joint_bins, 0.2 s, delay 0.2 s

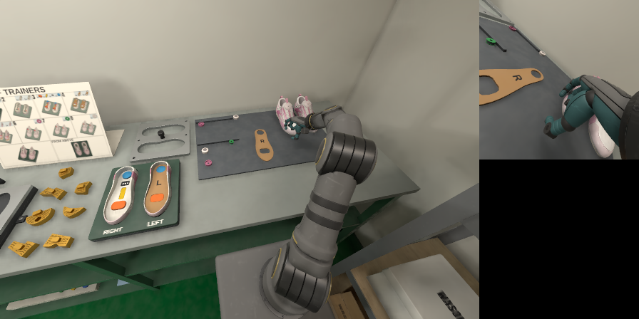R joints 36 34 1 80 54 49 -74, 572 -201 881, 14 21 -97, 97 18 18, 30, tips 13 10 97, 13 68 97, 5 37 61. Torso joints 420. Base. Head -12 48. Camera 17 142 1391, 65 -14 -74, -21 -98 0

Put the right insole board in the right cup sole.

121 142 133 102 112 156 113 104 127 117 126 127 139 128 128 128 130 128 128 128 128 128 128
